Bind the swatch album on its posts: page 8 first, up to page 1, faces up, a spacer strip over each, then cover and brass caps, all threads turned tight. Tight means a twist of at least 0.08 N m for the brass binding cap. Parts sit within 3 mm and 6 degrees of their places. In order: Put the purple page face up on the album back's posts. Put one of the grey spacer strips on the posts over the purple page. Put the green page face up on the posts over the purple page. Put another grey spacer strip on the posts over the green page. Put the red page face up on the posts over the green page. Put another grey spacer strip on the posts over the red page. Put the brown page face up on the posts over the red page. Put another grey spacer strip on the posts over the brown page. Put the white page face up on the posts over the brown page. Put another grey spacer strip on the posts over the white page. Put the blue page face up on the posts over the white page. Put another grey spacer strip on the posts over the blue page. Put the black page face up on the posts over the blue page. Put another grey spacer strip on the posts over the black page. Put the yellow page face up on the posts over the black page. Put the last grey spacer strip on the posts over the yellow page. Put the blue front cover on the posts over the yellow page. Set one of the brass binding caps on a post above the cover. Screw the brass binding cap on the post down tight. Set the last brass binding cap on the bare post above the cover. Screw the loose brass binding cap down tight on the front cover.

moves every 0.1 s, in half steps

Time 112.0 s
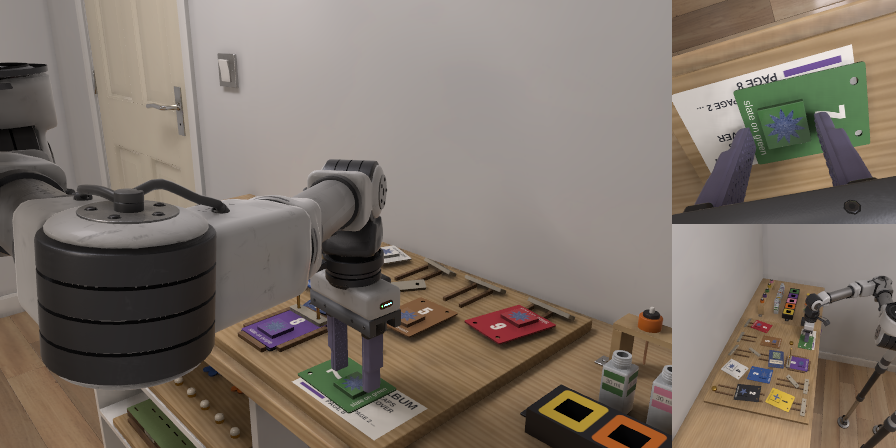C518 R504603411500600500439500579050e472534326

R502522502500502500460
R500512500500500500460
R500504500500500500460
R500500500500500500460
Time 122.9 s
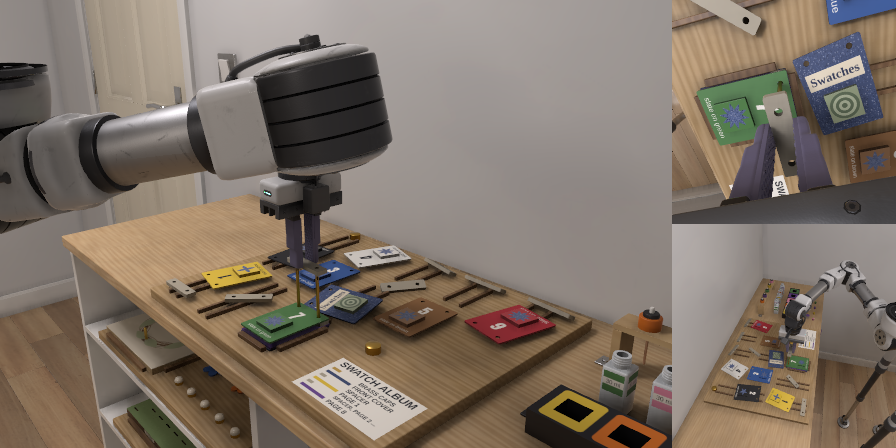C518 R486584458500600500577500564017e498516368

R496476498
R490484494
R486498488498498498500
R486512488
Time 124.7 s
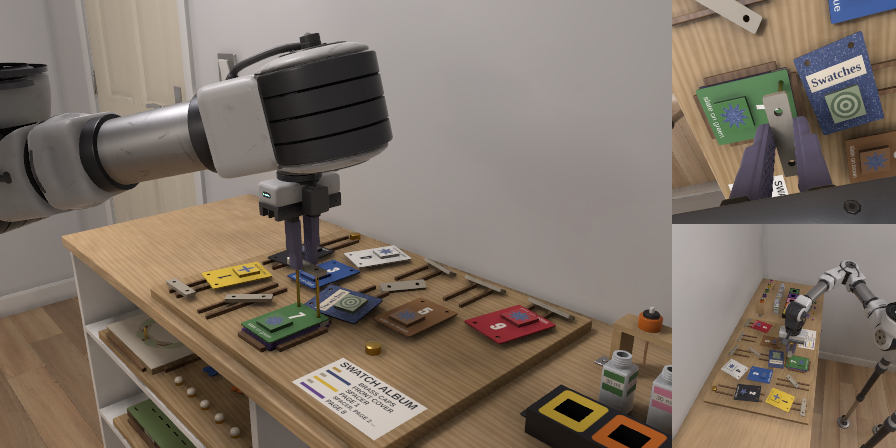C518 R486585458501600499576500564017e498516368

R500508500
R500512500
R500512500
R500512500
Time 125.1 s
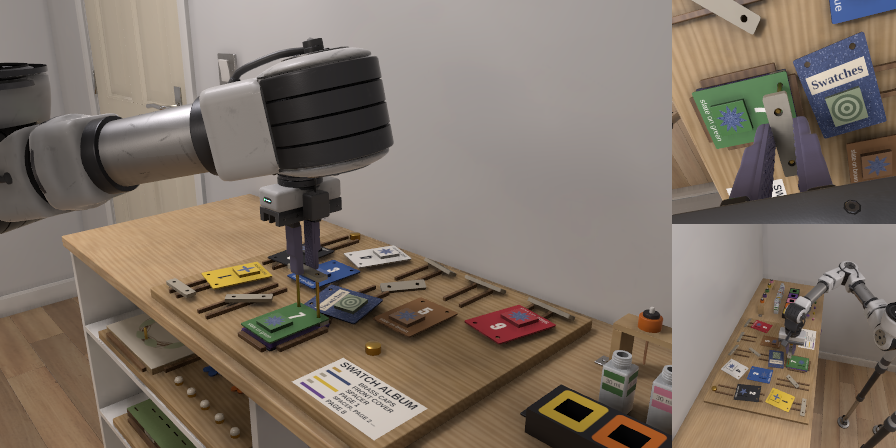C518 R486587458501600499576500564017e498517368

R500512500
hold
hold
R500500500
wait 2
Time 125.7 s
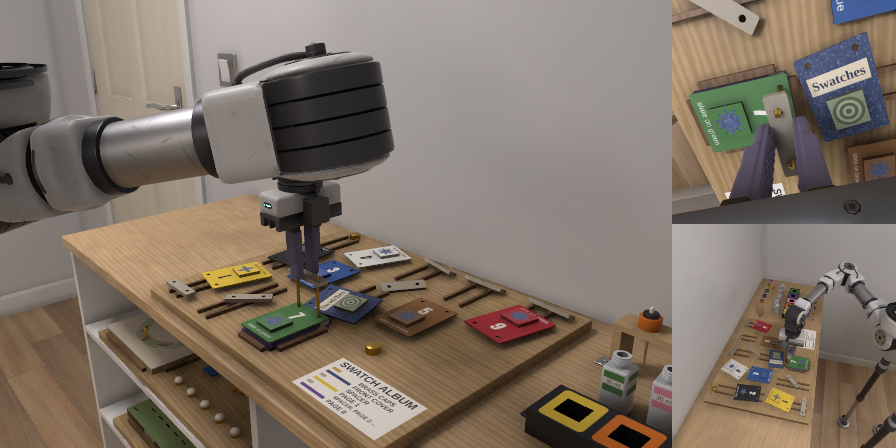C518 R486588458501600499576500565017e499517369

R500514500
R500532500
R500554500
R500564500502500500500
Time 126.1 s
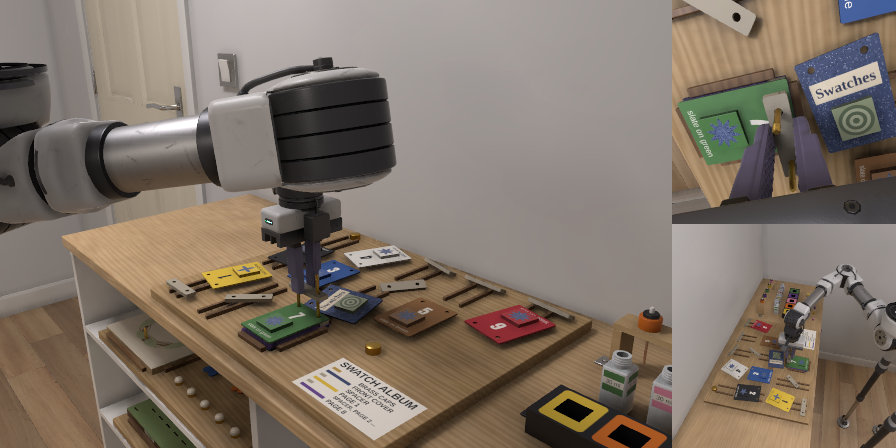C518 R486596458501600499576500565017e499520369

R500552500
R500532500500500500510
R500514502500500500509
hold
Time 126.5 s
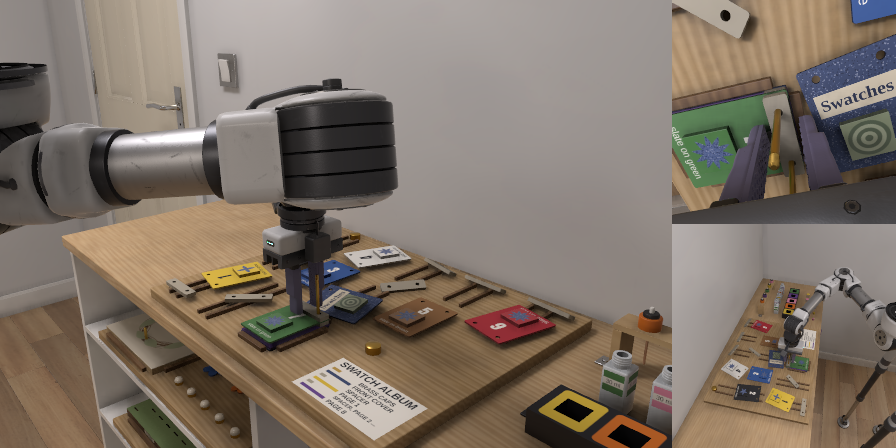C518 R486602458501600499576500564027e500524370

hold
R500498498
R500492498
R500482500
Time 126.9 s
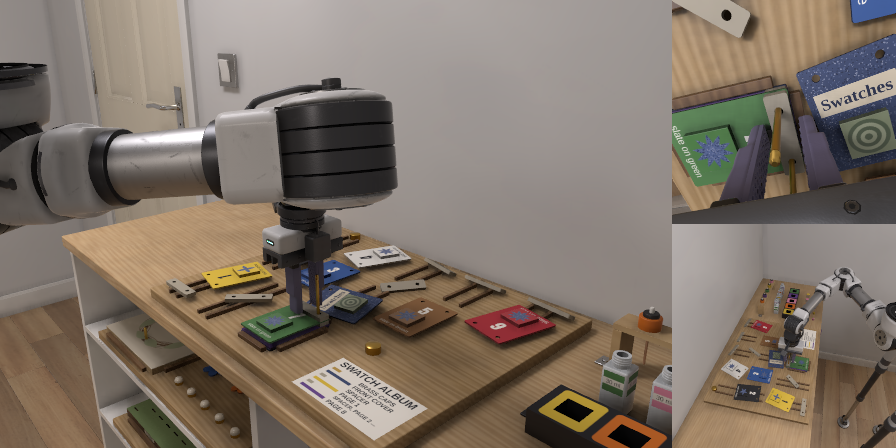C518 R486601458501600500576500564026e500524370

R500458500
R502434500500502500500
R508414498500508500500
R518410498500522500524
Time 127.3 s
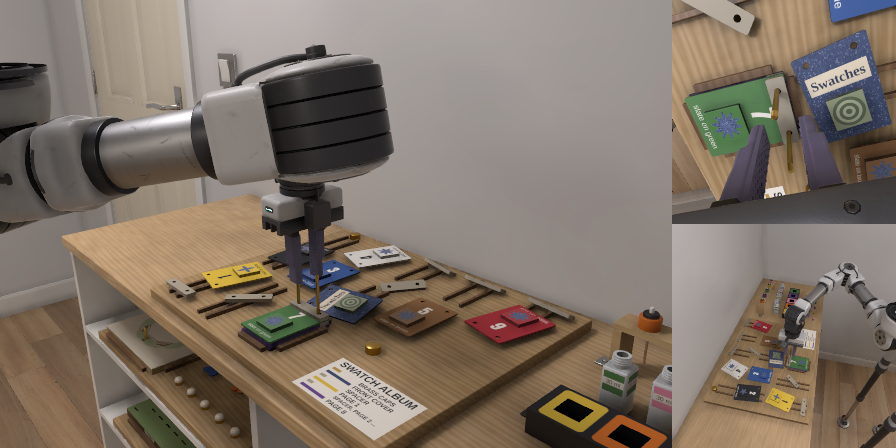C518 R487587458501600500579499562026e498518368

R542426495498550500500
R566450493500580500500
R588476492500604500500
R596494490500616500500
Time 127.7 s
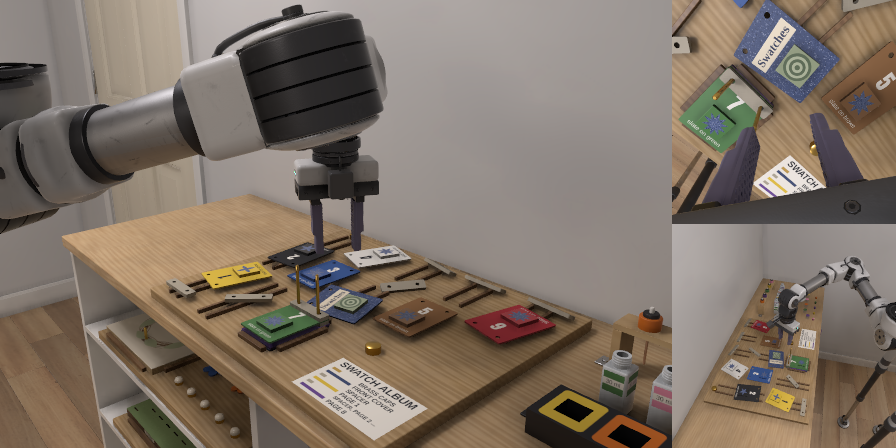C518 R501578456500600499600500508049e496511366

R598506490500620500500
R598510490500620500500
R600518490500620498500e506506510
R600524490500620498500e508508516
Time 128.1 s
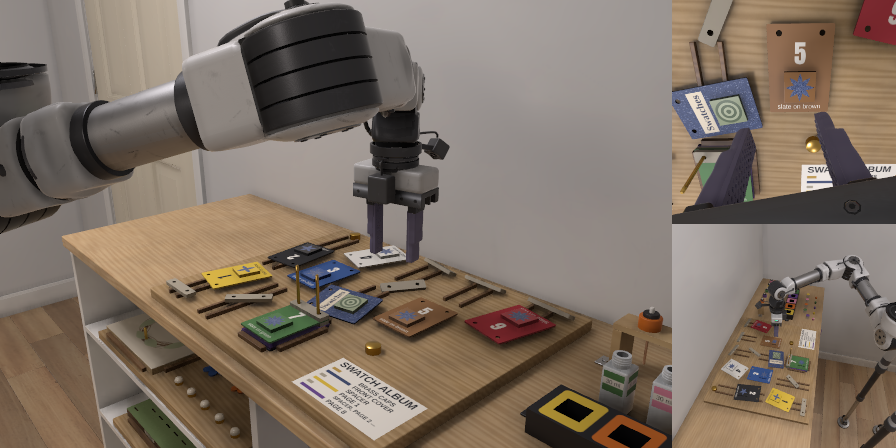C518 R521581454499600500573500431050e496509367

R598534490500620498500e510510520
R600536490500620498500e512512526
R600540490500620498500
R600540490500620500500
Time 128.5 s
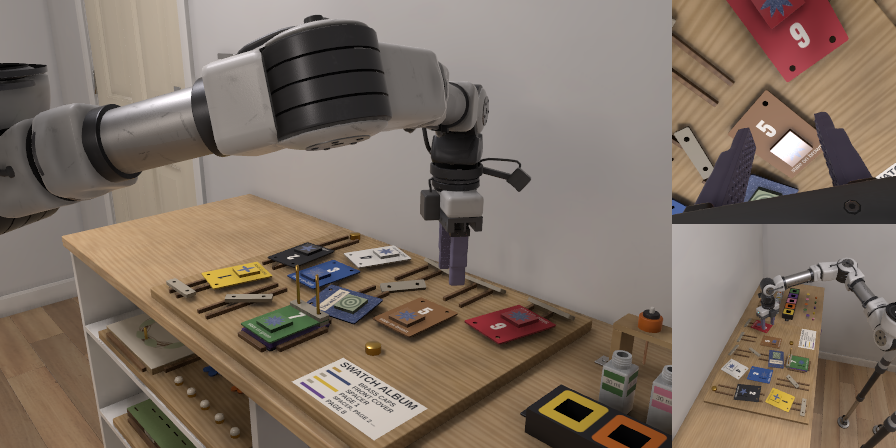C518 R541588452499600500497500400050e498512372

R598538490500620500500
R598536490498620498500
R592530490498612498500
R582522494500600498500
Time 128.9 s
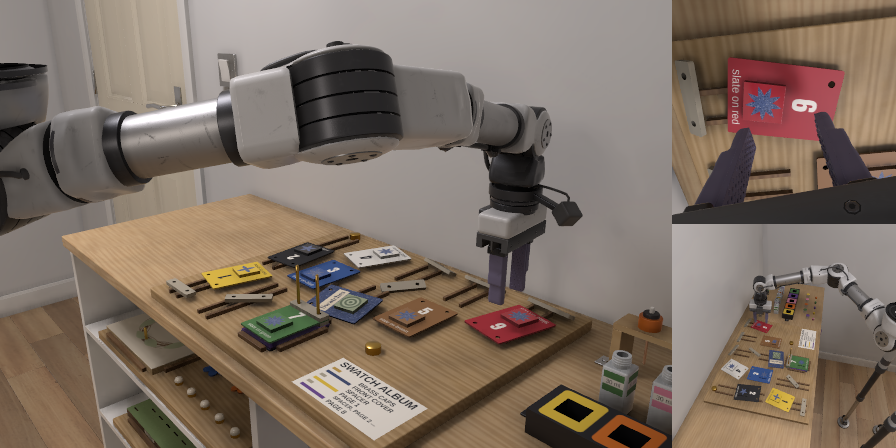C518 R561595450499600500426500433050e502517381

R556512495500570498500
R532508497500540498500
hold
R504500500500504500500
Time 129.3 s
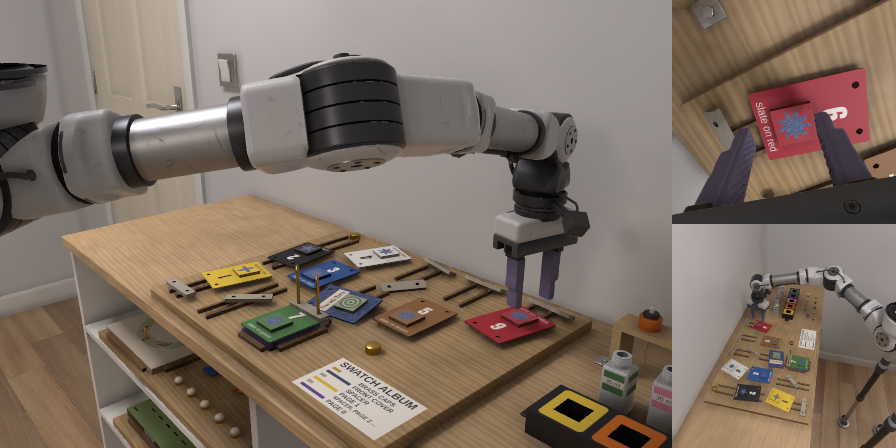C518 R567596449500600500411500454050e503520386

hold
R500500502
hold
hold
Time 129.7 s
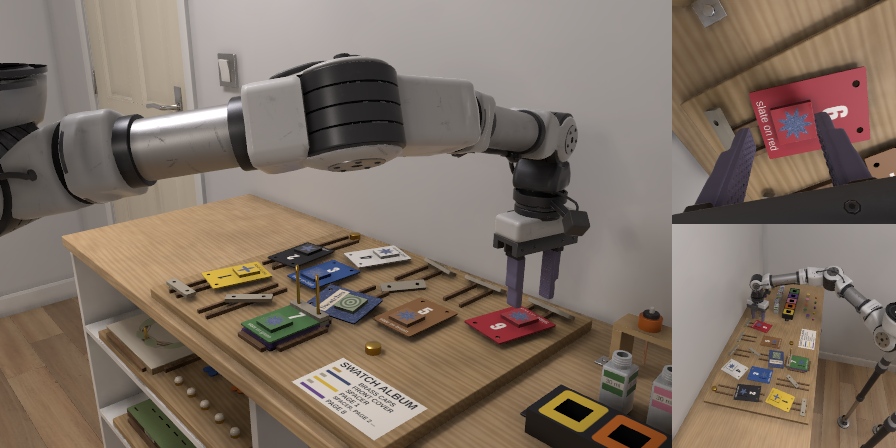C518 R567596449500600500411500454050e503520386

R494512502
R488522506
R486530508
R490530508
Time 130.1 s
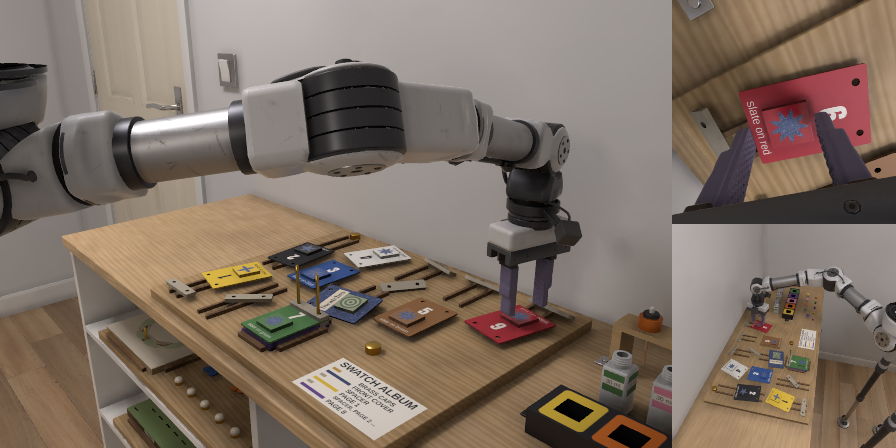C518 R565600450500600500411500454050e503521386

R492526504
R496520502500500500460
R500510500500500500460
R500504500500500500460
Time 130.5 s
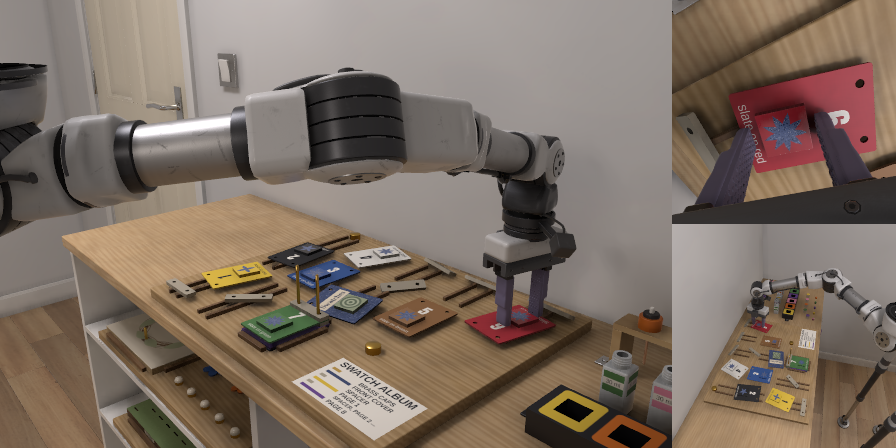C518 R564604451500600500411500454050e503523386

hold
R500500500500500500460
R500498500500500500490
R500498500500500500490
R500494500500500500490
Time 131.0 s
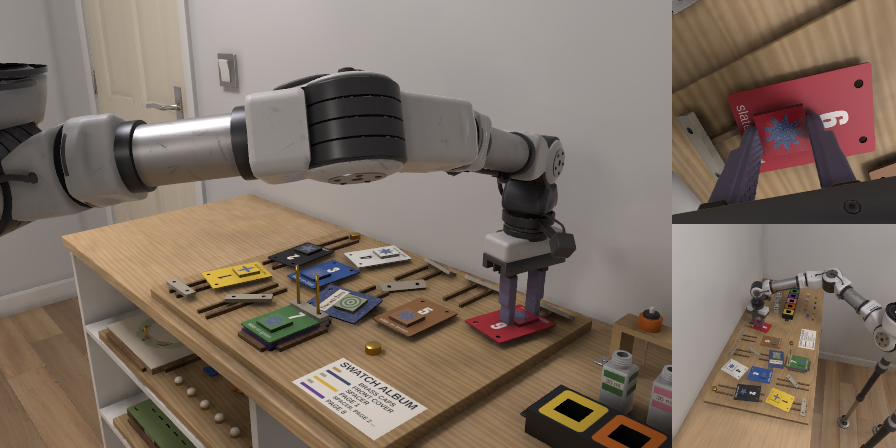C518 R564604451500600500411500454037e503523386

R500488500
R492470500500492500500
R480450500500478500500
R454428497500448500500
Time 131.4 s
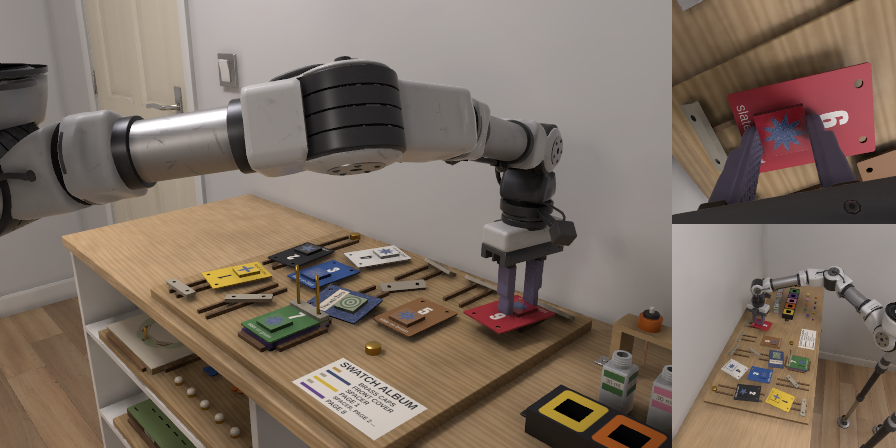C518 R562598451500600500414500448037e503520384

R426414497500420500500
R404414494500398500500
R394424494500386502500
R390446494500380502500
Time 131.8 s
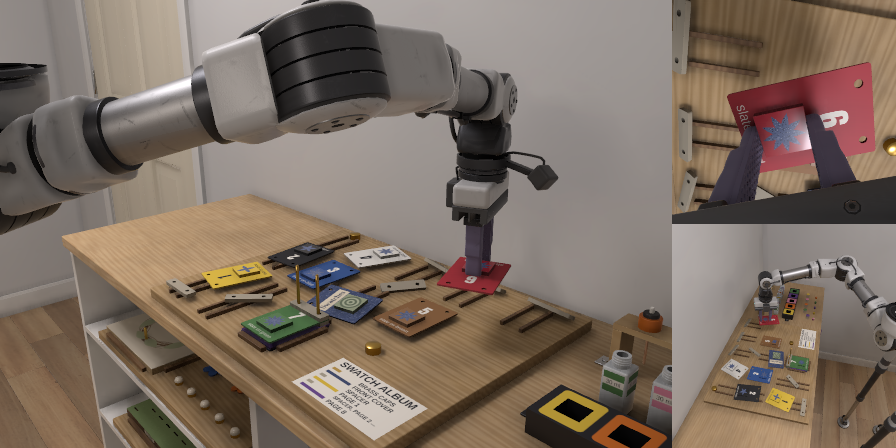C518 R545582450501600500463500407037e497508373

R388468496500378502500
R388486496500378502500
R388496496500378502500e487508458
R388500496500378502500e491516462
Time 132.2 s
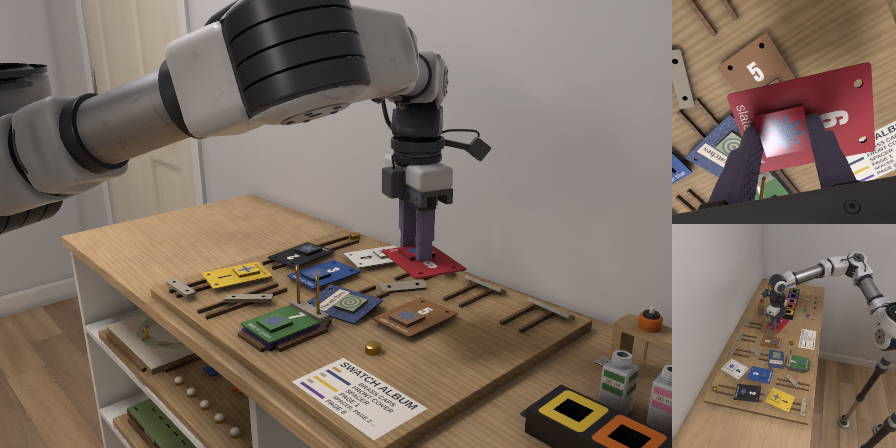C518 R523577449500600500545500411037e493506363

R390502496500378502500
R390500494500380502500
R390500494500380502500
R390500496500380502500
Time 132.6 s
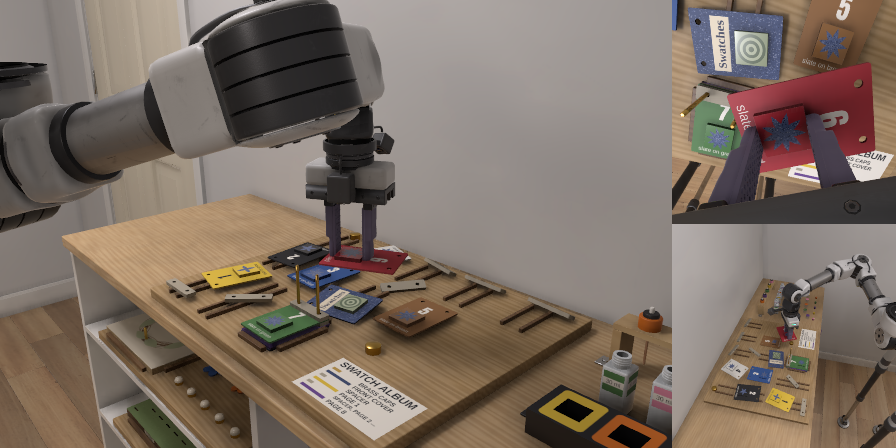C518 R501577448500600500596500474037e492509357

R392502496500382502500
R398514496500388502500
R410524494500400502500
R436532497500430500500
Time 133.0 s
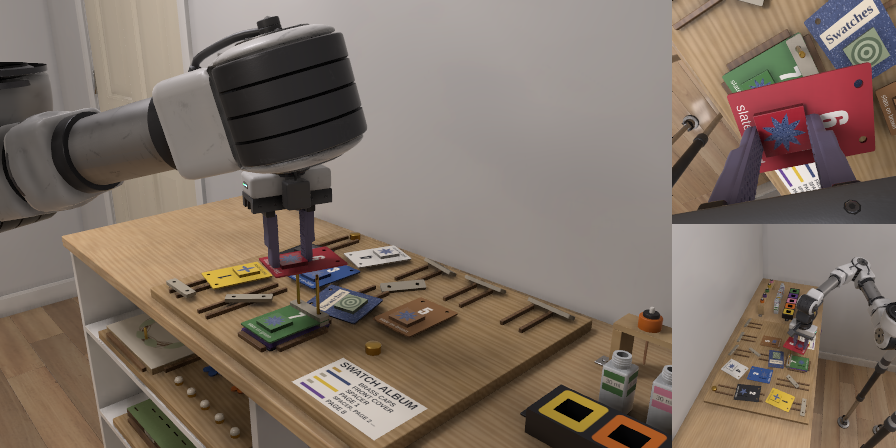C518 R480580447500600500587500549037e493513357

R464530499500460500500
R486520502
R496508500500496502500
hold
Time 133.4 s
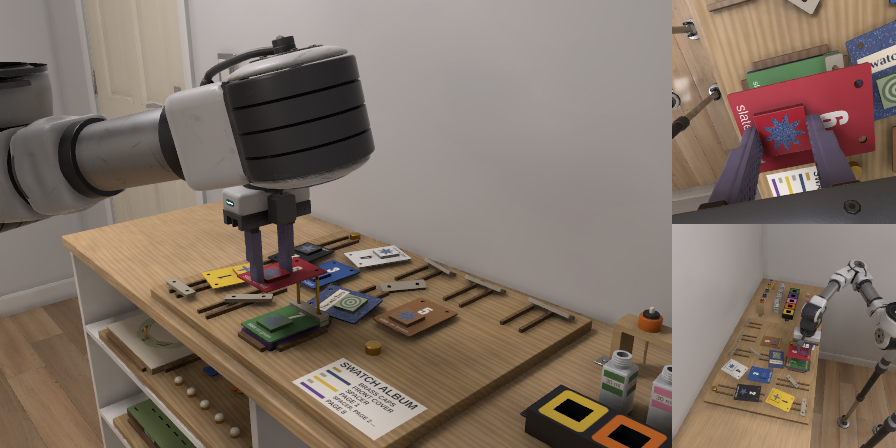C518 R476584447500600500577500564037e494516358

R500500500500500500500
hold
R500502500
R502506498
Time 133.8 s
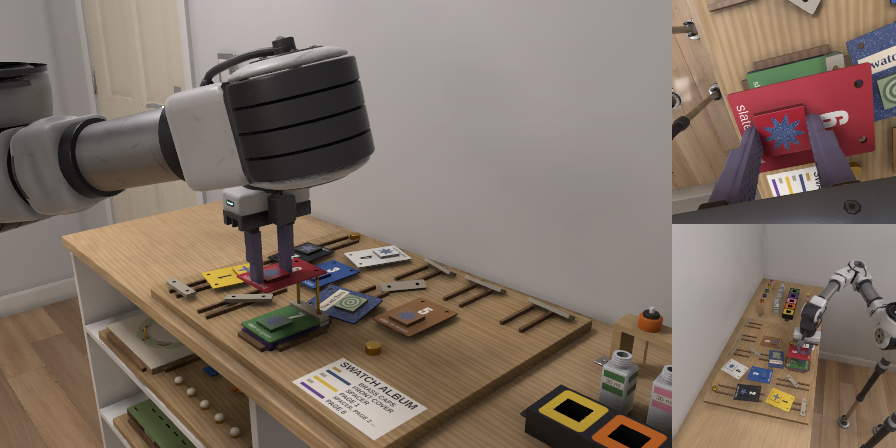C518 R476584447500600500577500564037e494516358

R502508498500498500500
R500510500
R500512500
R500512500
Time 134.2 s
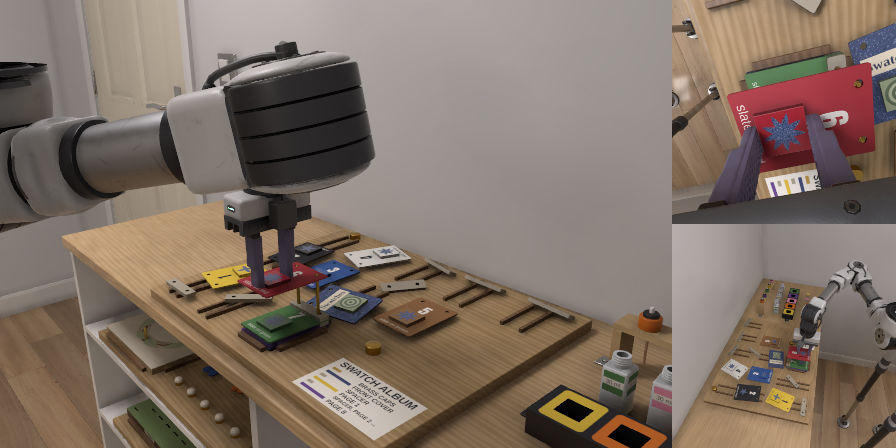C518 R476586447500600500576500565037e494517358

R500510500
hold
hold
hold
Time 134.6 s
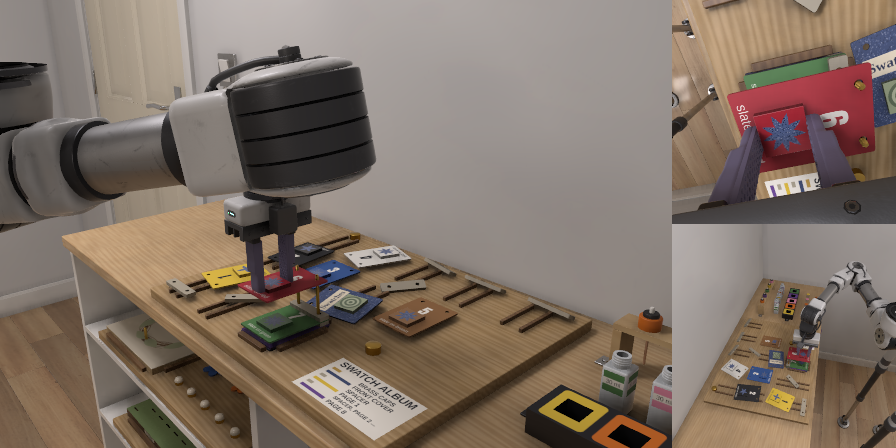C518 R476588447500600500576500565037e494518358

R500512500
R500528500
R498550500
R500560500
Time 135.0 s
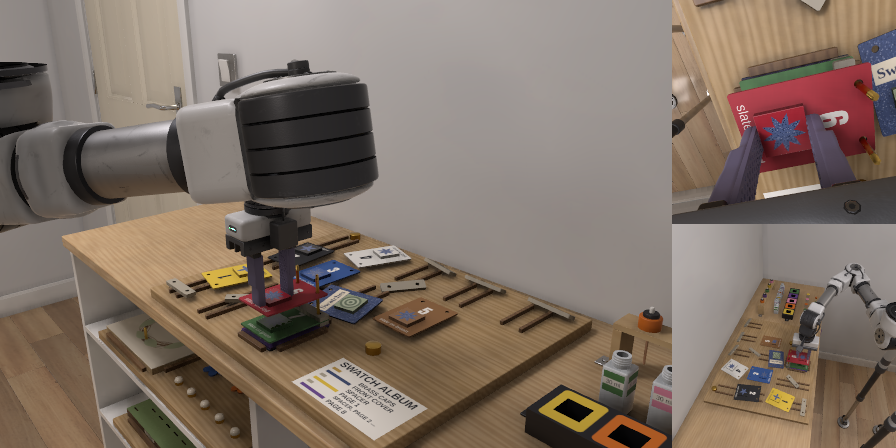C518 R476595447500600500576500565037e495520359

R500550500
R500530500500500500510
R500512500500500500509
hold
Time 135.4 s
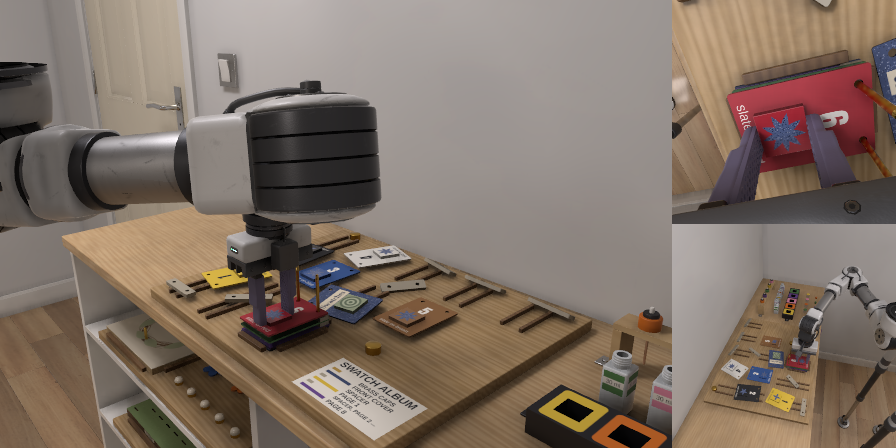C518 R476600447500600500576500565037e496524360

hold
hold
hold
R500498500
R498486500
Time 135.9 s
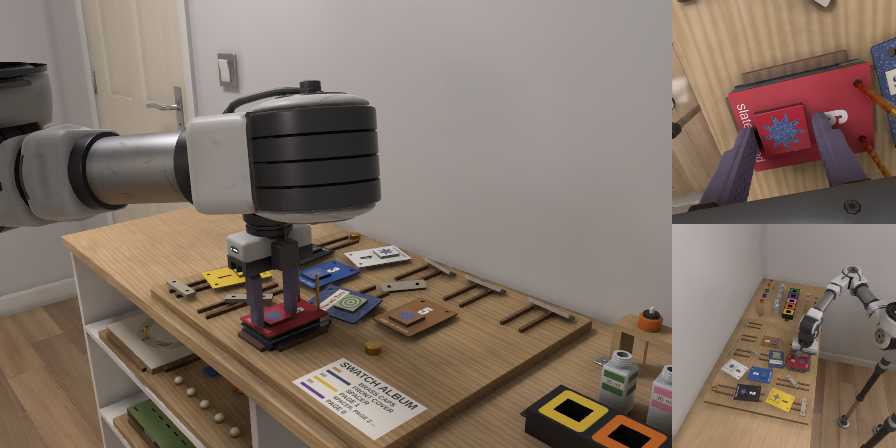C518 R476600447500600500576500565046e496524360

R494474504
R476470522
R451474543
R421488571e536502609
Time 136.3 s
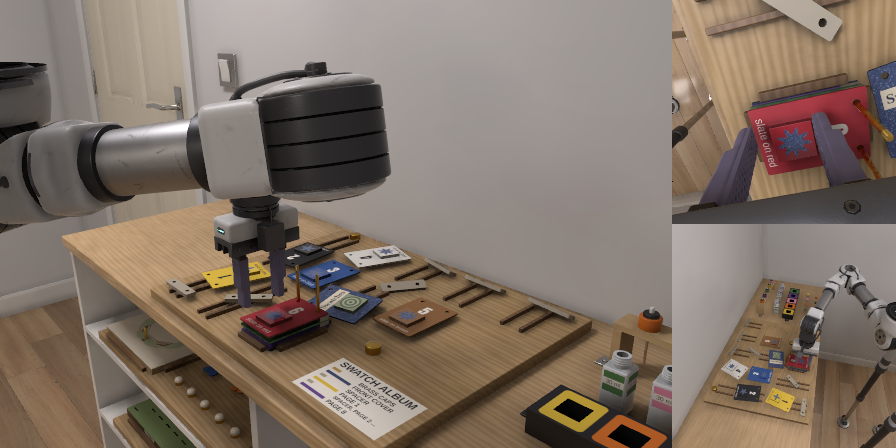C518 R469594452500600500576500565046e498521365

R398502590
R384512600
R382514602
R390510596502498500500
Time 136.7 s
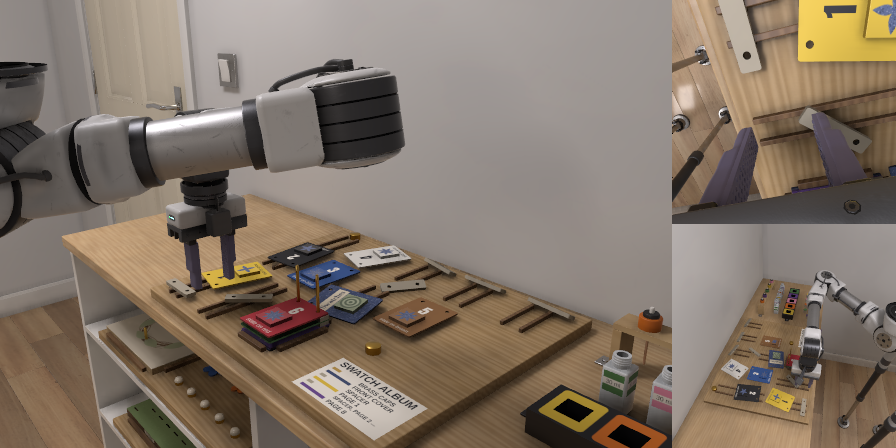C518 R446596472500600499576500565046e504522399

R402508584502498500482
R431504559
R459502533
R486500512
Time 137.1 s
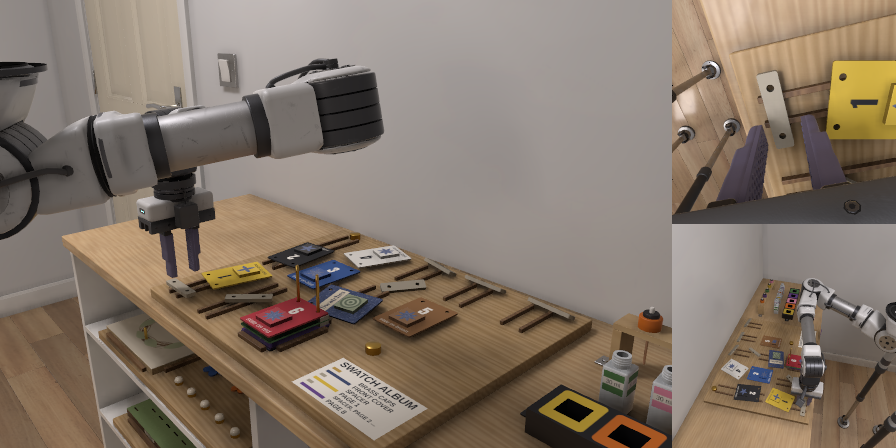C518 R433597483500600500576500565028e500524422

hold
R500500500
hold
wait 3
R496510502
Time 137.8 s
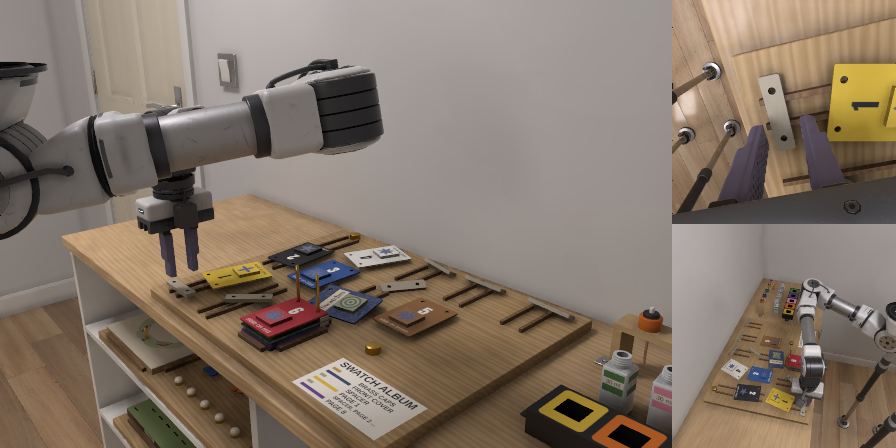C518 R433597483500600500576500565028e500524422

R490520504500502500500
R488528506
R490528504500502500500
R494522502
